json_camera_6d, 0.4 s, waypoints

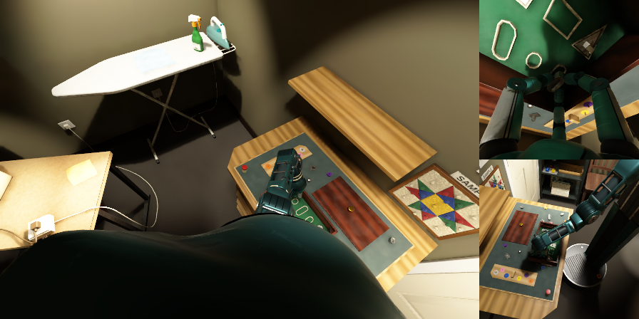R 229 141 920, 4 42 91, -61 -71 35, 21, tips 0 -20 152, 16 9 152, -16 9 152. Base. Camera 917, 0 -52 -86
{"arm": {"position": [0.229, 0.141, 0.920], "rotation": [-0.793, 0.565, -0.228, -0.608, -0.712, 0.351], "gripper": 0.021, "thumb": [0.000, -0.020, 0.152], "index": [0.016, 0.009, 0.152], "middle": [-0.016, 0.009, 0.152]}, "base": [0.000, 0.000, 0.000]}

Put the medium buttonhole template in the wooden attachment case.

{"arm": {"position": [0.229, 0.144, 0.925], "rotation": [-0.792, 0.567, -0.224, -0.608, -0.710, 0.355], "gripper": 0.006, "thumb": [0.000, -0.015, 0.150], "index": [0.015, 0.005, 0.150], "middle": [-0.015, 0.006, 0.150]}, "base": [0.000, 0.000, 0.000]}
